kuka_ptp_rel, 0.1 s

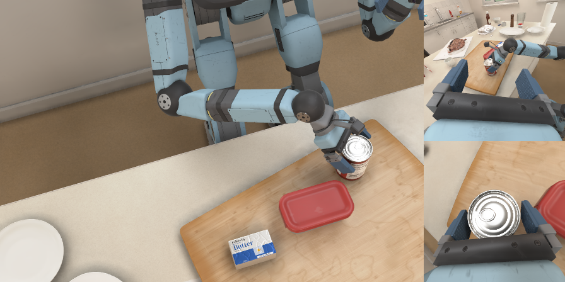R joints 43 10 -45 94 -147 66 8, 673 29 1020, 55 53 -65, 70 -72 0, 94. L joints 21 6 7 143 59 -88 149, 457 200 1244, 63 -76 -14, -75 -57 -33, 94. Torso joints 354. Camera 1203 -408 2192, -50 9 -86, 28 96 -7

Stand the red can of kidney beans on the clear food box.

R: PTP_REL {A1 -0.01, A2 0.07, A3 0.04, A4 0.03, A5 0.08, A6 -0.01, A7 -0.05}
R: GRIP(54.0)
